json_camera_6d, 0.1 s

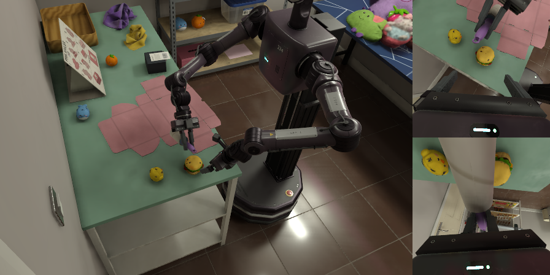R -74 40 1398, 16 99 3, 87 -16 46, 21. L 26 100 1343, -47 25 85, 65 -55 52, 110. Base. Camera 2015, 4 -66 -75
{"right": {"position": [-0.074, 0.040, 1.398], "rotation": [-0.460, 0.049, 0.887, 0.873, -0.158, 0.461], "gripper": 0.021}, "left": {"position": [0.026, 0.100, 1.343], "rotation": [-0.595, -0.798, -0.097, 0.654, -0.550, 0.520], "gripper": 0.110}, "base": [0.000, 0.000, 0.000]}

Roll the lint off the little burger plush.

{"right": {"position": [-0.071, 0.059, 1.394], "rotation": [-0.081, -0.022, 0.996, 0.987, -0.141, 0.077], "gripper": 0.000}, "left": {"position": [0.026, 0.100, 1.343], "rotation": [-0.595, -0.798, -0.096, 0.654, -0.550, 0.520], "gripper": 0.110}, "base": [0.000, 0.000, 0.000]}
